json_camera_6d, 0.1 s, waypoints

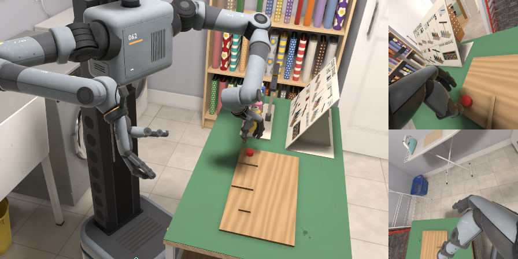R -100 65 1041, 87 38 32, -30 92 -26, 96, tips 17 -13 122, 29 106 123, 6 107 125, -18 107 121. L 217 30 1498, -5 83 55, -80 30 -52, 44, tips 17 -16 124, 26 -77 125, 6 -77 125, -13 -40 67. Base. Camera 916, 4 -84 -54
{"right": {"position": [-0.100, 0.065, 1.041], "rotation": [0.395, -0.131, -0.909, -0.302, 0.916, -0.263], "gripper": 0.096, "thumb": [0.017, -0.013, 0.122], "index": [0.029, 0.106, 0.123], "middle": [0.006, 0.107, 0.125], "ring": [-0.018, 0.107, 0.121]}, "left": {"position": [0.217, 0.030, 1.498], "rotation": [0.597, 0.465, -0.654, -0.801, 0.300, -0.519], "gripper": 0.044, "thumb": [0.017, -0.016, 0.124], "index": [0.026, -0.077, 0.125], "middle": [0.006, -0.077, 0.125], "ring": [-0.013, -0.040, 0.067]}, "base": [0.000, 0.000, 0.000]}

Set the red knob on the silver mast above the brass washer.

{"right": {"position": [-0.100, 0.065, 1.041], "rotation": [0.395, -0.131, -0.909, -0.302, 0.916, -0.263], "gripper": 0.096, "thumb": [0.017, -0.013, 0.122], "index": [0.029, 0.106, 0.124], "middle": [0.006, 0.107, 0.125], "ring": [-0.018, 0.107, 0.121]}, "left": {"position": [0.218, 0.048, 1.509], "rotation": [0.598, 0.464, -0.654, -0.801, 0.299, -0.519], "gripper": 0.044, "thumb": [0.017, -0.016, 0.124], "index": [0.027, -0.077, 0.125], "middle": [0.006, -0.076, 0.125], "ring": [-0.013, -0.040, 0.067]}, "base": [0.000, 0.000, 0.000]}
